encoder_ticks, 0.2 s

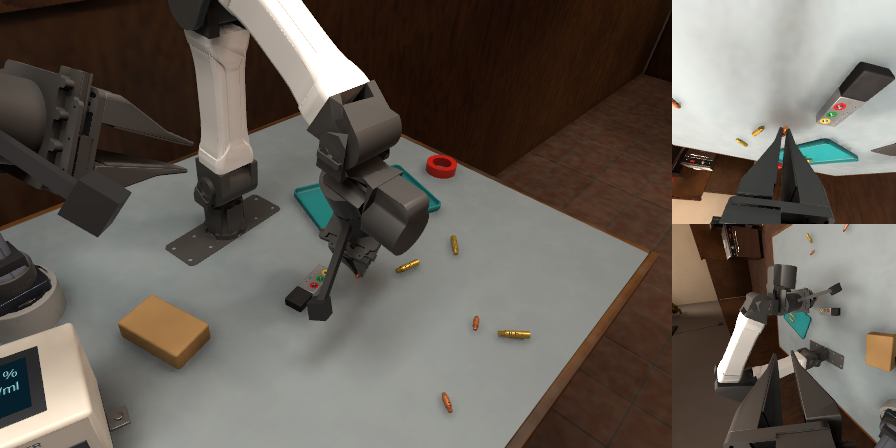R joints 52 -6 91 41 59 -117, 286 81 325, 1 87 -50, 11 -50 -86, 19. L joints 6 3 120 64 121 105, 314 324 44, -6 52 -85, -99 -12 0, 6. Camera 584 -111 527, -46 64 -62, 79 62 5
2642,1985,3078,2513,2717,713,19,2115,2078,3417,2782,3420,3238,6

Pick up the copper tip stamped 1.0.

2642,1985,3078,2513,2717,713,19,2122,2026,3414,2783,3377,3138,2
